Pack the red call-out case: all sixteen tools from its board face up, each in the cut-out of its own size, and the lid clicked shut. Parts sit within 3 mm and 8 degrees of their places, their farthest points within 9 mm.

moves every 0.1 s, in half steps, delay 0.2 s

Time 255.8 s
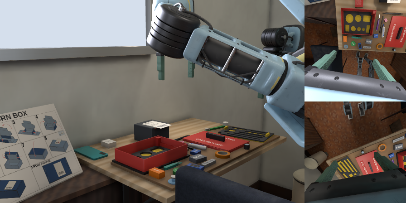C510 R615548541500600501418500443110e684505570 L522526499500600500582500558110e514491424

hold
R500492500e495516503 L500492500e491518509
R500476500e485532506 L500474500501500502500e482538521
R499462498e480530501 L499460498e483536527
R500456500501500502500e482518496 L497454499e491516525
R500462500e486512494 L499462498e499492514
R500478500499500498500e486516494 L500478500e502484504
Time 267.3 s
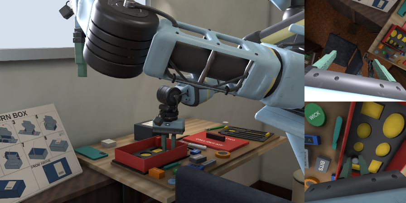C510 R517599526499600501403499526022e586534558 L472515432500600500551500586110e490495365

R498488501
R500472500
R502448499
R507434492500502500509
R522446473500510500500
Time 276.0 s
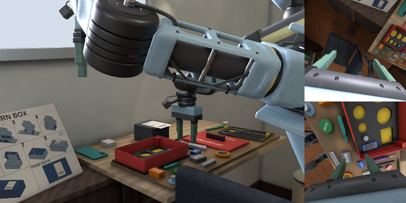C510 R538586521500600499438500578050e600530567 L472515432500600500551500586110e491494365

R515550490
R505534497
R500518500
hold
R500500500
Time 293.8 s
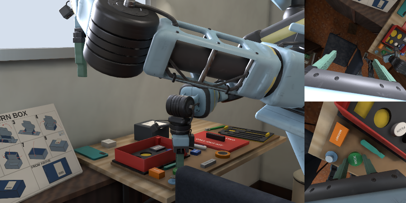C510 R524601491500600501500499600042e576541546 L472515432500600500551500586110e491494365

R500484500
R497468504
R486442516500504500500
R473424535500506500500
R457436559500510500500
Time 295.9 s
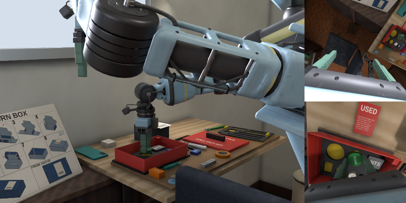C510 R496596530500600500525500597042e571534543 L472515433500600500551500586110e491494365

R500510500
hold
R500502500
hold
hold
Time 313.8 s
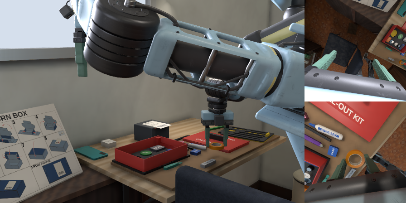C510 R557588528500600501600500501054e617536572 L472515432500600500551500586110e491494365

R416490488
R415498489
R414500487
R414502487
R416500488
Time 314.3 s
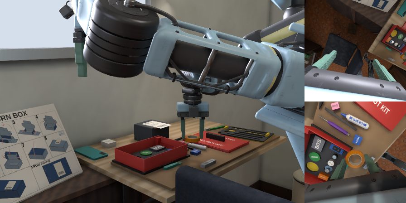C510 R534583525501600500600499501054e596535564 L472515433500600500551500586110e491494365

R416500488
R416500486
R414500487
R414502487
R416510488
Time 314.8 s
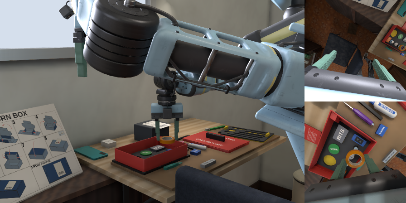C510 R511583522501600500600499501054e578534551 L472515433500600500551500586110e491494365

R416520488
R424540489
R436554491
R461550496
R484534500
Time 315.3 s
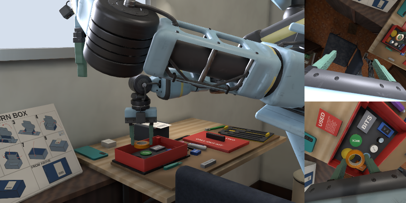C510 R489589518501600500600499501054e562533531 L472515432500600500551500586110e491494365

R496520502
R498508501501500502500
hold
hold
R500504500
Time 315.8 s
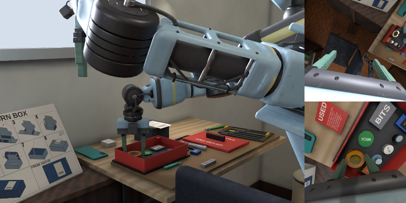C510 R485596518500600500600500501054e561534527 L472515433500600500551500586110e491494365

R498508501
R498512501
R500512500
R500508500501500502500
hold
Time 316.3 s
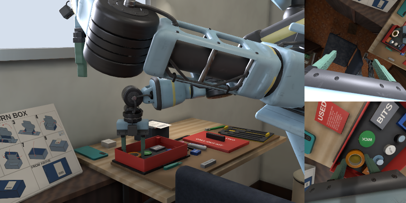C510 R485598518500600501600500501054e560535526 L472515432500600500551500586110e491494365

R500500500
hold
hold
R500504500
R500506500500500500507
hold
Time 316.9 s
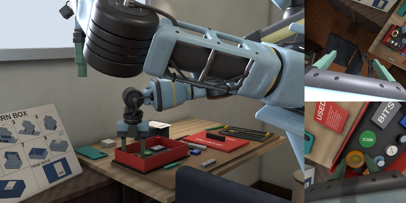C510 R485598518500600501600500501054e561535526 L472515432500600500551500586110e491494365

hold
hold
R500498500
R503486501
R506468503
R526446518500494500500
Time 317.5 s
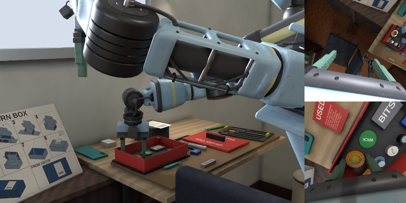C510 R485599518500600501600500501061e561535526 L472515432500600500551500586110e491494365

R549432533499490498500
R568448547499486498500
R580474552499482498500
R587492556499482498500
R587498556497482499495
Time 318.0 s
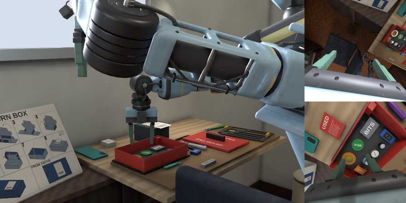C510 R497586526500600501600500509061e573532546 L472515432500600500551500586110e491494365

R587502556499482498500
R586500554499482498500
R586500554499482498500
R586502554500482500496
R584502555500482500500
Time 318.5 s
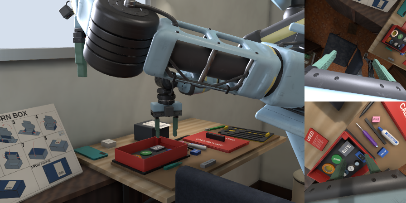C510 R520585540500600501597500526056e595533564 L472515432500600500551500586110e491494365

R584500555499482498500
R584500555499482498500
R584500555500482500496e591480526
R586500554500482500500
R583500553500482500500
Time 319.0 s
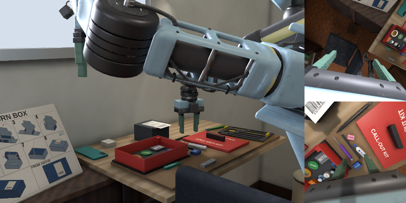C510 R543585555500600501591500542048e620530574 L472515432500600500551500586110e491495365

R583500553499482498500
R584500555499482498495
R584500555500482500500
R584500555500482500500
R586502554500482500500
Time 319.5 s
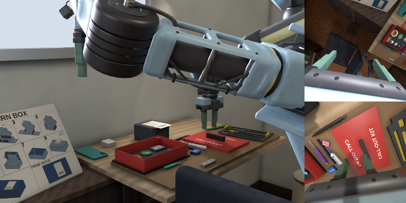C510 R566585570500600500582500557043e645525575 L472515432500600500551500586110e491495365

R584500555500482500500
R584500555500482500500
R584500555500484500500
R587506556500484500500
R583514553500482500500
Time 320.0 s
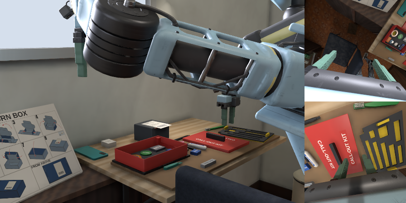C510 R589585584500600500571500570043e666518570 L472515432500600500551500586110e491495365

R573536547502484499500
R559552539502486499500
R537548523
R515532510
R503516501
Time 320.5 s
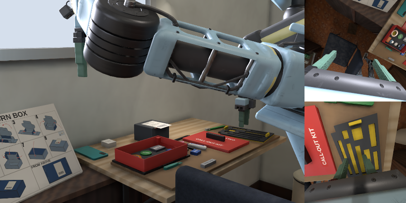C510 R609594597500600500560500580043e675514566 L472515432500600500551500586110e491495365

hold
hold
hold
R499506498
R499512498
R499516498
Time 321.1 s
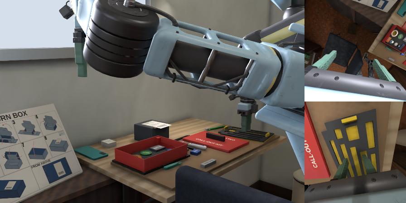C510 R610597597500600501560500580043e674514566 L472515432500600500551500586110e491495365

R499516498
R499514498
R500510500
R500506500
R500504500
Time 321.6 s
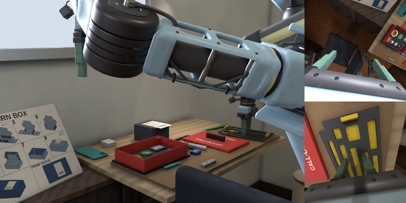C510 R609601597500600501560500580043e673515567 L472515432500600500551500586110e491495365

hold
hold
R500502500499500498491
hold
hold
hold
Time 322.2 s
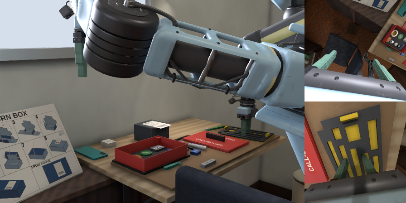C510 R609601597500600500560500580039e673516567 L472515432500600500551500586110e491495365

R500498500500498500494
R500486500
R497468499500502500500
R481442485500510500500
R463424470500518500500
R445432457500526500500
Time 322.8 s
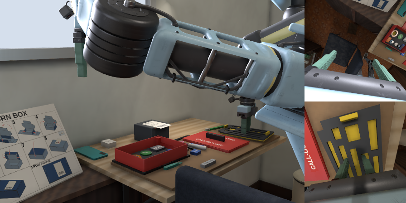C510 R609597596500600500561500579039e674514567 L472515433500600500551500586110e491495365

R433452447500532500500
R427476444500534500500
R428492446500536500500
R429500443500536500500e443522521
R429500443500534500500e436516521
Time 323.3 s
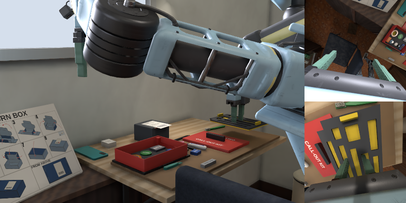C510 R593584583500600501580499560039e665518570 L472515432500600500551500586110e491495365

R427500444498534501500e432520518
R429500443498536501500
R430500445500536500500
R430500445500534500500
R429500443500534500500
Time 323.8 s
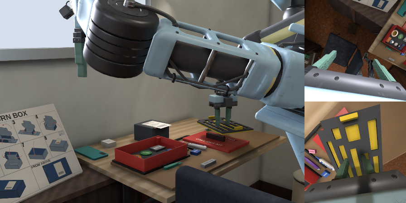C510 R573584568500600500595500530039e647524575 L472515433500600500551500586110e491495365

R429500443500536500500
R430498445500536500500
R430498445500536500500e418514492
R429498443501536502500e416510486
R429500443501534502500
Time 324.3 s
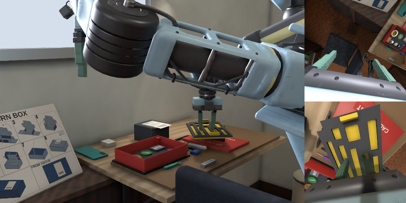C510 R554584553501600500600499497039e624530574 L472515433500600500551500586110e491495365

R430500445500534500500
R430500445500536500500
R429498443500536500500
R429498443499534503500
R430498445501534502500
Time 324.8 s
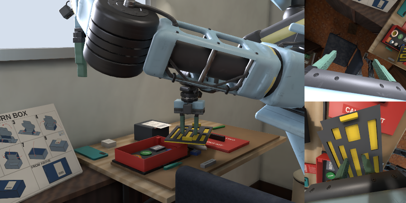C510 R534584538501600501593500464039e601534567 L472515433500600500551500586110e491495365

R430500445500536500500
R431500444500534500500
R436500448501530502500
R456506465501522502500
R479512482500512500500
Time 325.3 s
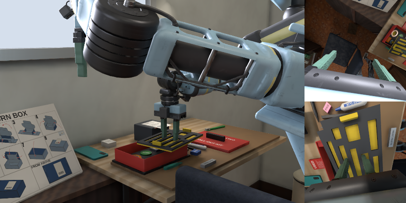C510 R515584523500600501577500436039e582536554 L472515433500600500551500586110e491495365

R494510497
R500504500
hold
hold
R488500504
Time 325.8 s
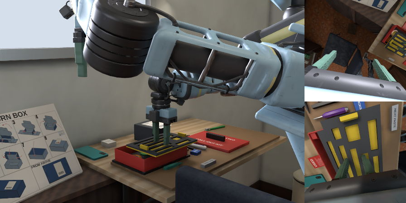C510 R510586519500600501571501430039e579537551 L472515433500600500551500586110e491495365

R478500510
R468502513
R466504516
R469506514501502502500
R476506510
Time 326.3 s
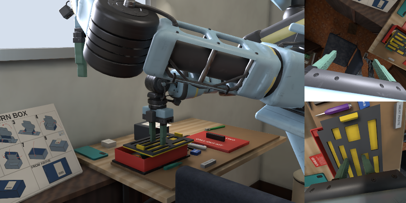C510 R505586522500600500571500430039e576536548 L472515432500600500551500586110e491495365

R487508505
R495508503
R498510501
R498508501
R500504500
